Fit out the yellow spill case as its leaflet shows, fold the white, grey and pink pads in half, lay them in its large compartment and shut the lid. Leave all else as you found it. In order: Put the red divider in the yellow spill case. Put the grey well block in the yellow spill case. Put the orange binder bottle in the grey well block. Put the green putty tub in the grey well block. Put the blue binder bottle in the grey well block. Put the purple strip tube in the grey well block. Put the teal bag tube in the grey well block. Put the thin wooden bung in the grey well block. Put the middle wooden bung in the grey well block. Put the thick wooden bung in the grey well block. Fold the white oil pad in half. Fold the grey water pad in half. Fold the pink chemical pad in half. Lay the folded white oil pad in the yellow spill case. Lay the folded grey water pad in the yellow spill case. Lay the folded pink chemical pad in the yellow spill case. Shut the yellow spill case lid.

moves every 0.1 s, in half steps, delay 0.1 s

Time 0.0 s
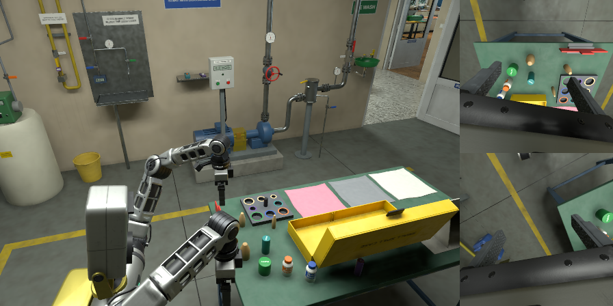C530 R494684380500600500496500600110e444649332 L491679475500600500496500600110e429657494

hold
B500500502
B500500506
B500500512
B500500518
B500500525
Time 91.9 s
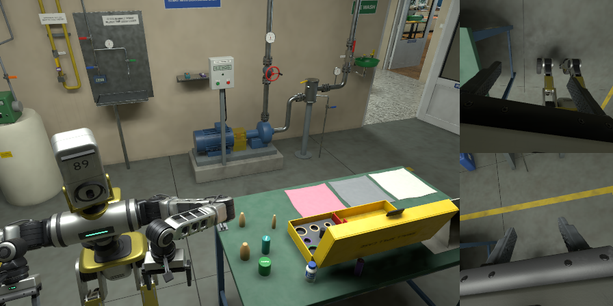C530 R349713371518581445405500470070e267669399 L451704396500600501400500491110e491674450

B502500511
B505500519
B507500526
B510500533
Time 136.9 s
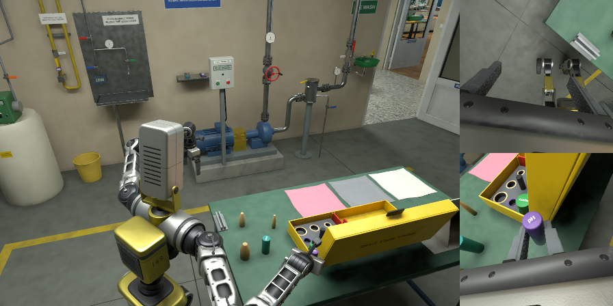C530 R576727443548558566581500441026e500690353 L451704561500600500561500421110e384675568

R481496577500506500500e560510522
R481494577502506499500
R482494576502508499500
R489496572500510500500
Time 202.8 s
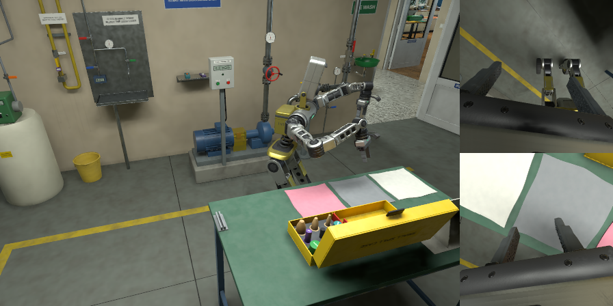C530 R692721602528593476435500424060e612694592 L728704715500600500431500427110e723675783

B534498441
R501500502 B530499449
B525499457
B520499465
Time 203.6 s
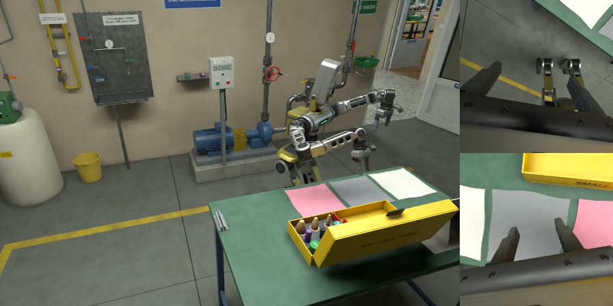C530 R676721572521593469418500443060e597694584 L740704673500600500415500448110e753675739

hold
hold
hold
hold
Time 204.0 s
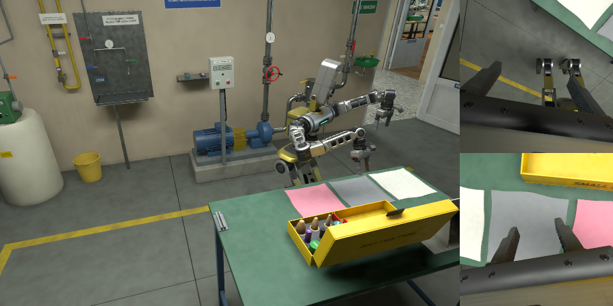C530 R676721572521593469417500444060e597694584 L740704673500600500415500448110e753675739

B505500499
B516500498
B531500496
B545500493
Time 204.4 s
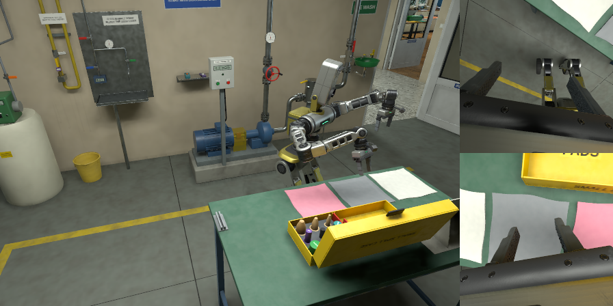C530 R678720569521593469417500444060e598694582 L742703670500600500414500448110e755675736

B554500492
B560499491
B561499491
B558499491
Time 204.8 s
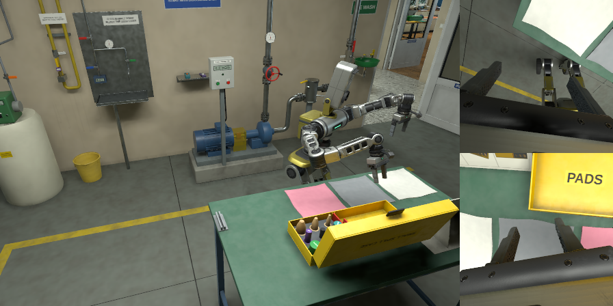C530 R691721551520593468416500446060e610694567 L757704649500600500413500450110e770675718

B551500493
B540500494
B527500496
B512500498
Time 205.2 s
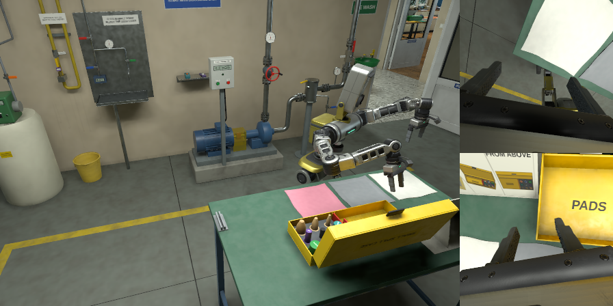C530 R702721534519593468415500448060e622694551 L770704631500600500412500452110e786675698

hold
hold
R501502511501496502500 L499506498500506500500 B501500500
R505506518501490506500 L503514494500514500495e499498503
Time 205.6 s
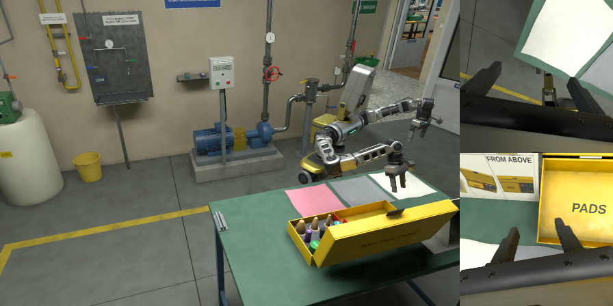C530 R702721534519593468415500448060e624694549 L771704631500600500412500453110e788675695

R511508528500484509500 L504520491498524501500e498494505
R511506537500480509500 L504522491496528502497e498492508
R510506543501480511500 L504524491498530501500
R511510542501480511500 L506526490498530501497
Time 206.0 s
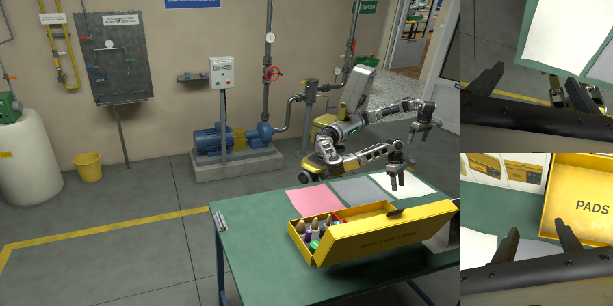C530 R704722540517594471422495438060e626694548 L772708628499600499405499469103e788674696

R512510539501480511500 L506526490498530501500
R511508542503478510500 L504524491497530499496
R511508542503478510500e521490500 L503526489497530499500
R511508542501480511500e516478500 L503526489498530501497
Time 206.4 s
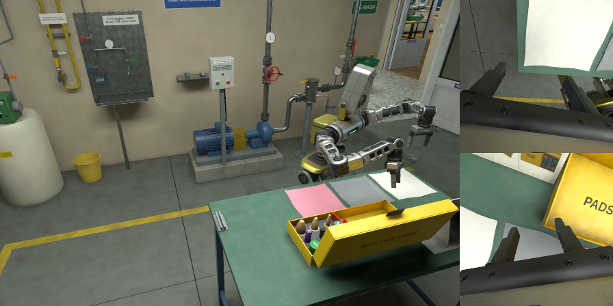C530 R707724549514596475433490426060e631694548 L773713626499600498400498491096e788677695

R510508540501480511500e522480502 L506526490498530501500
R510508540501480511500 L506524490496530502497
R510508540501478511500e526490502 L503524489496530502500
R511508542501478511500e524480503 L503524489498530501497
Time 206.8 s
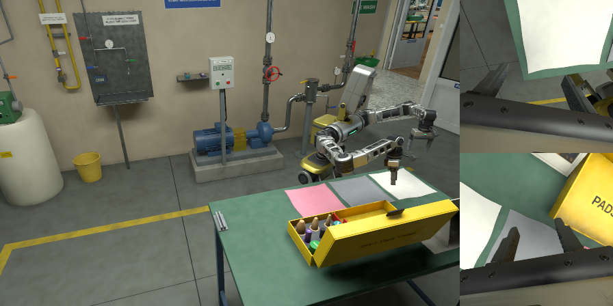C530 R709726558510597477446486417060e636690549 L774719624497600497401497514090e789680694

R510508540501480511500e525478504 L504526491498530501500
R510510540503480510500 L506526490498530501497
R513510541503480510500e530490504 L506526490497530499500
R515512540502478508500e529480507 L503526489497530499497
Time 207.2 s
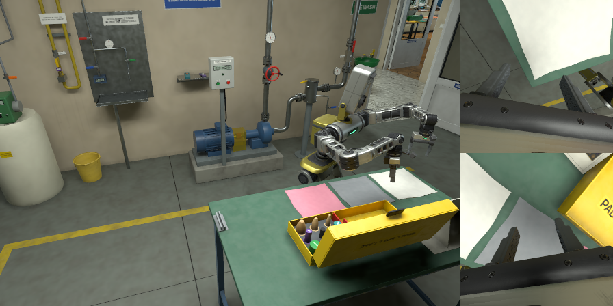C530 R711728566506598479461483409060e642687549 L775724622496600496407497536084e790683694

R517516539505478504500e523488505 L504526491498530501500
R517522539507478501500 L504526491498530501496
R518524538507478501500 L503524489498530501500
R518524538507478501500 L503526489498530501500
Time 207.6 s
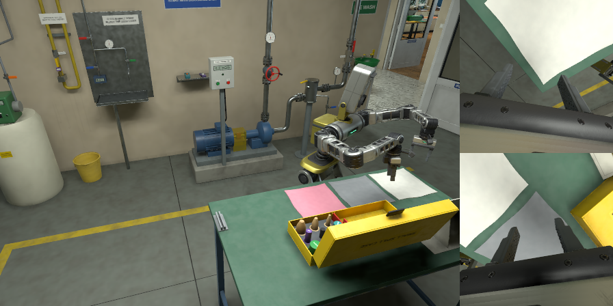C530 R714732575506598483477485404060e647685551 L776730620495600496417498556077e790685692

R520524537506478499500 L506526490498530501500
R519524540506478499500 L504524491498530501494
R519524540506478499500 L504524491498530501500
R519524540507478501500 L504526491496530502497
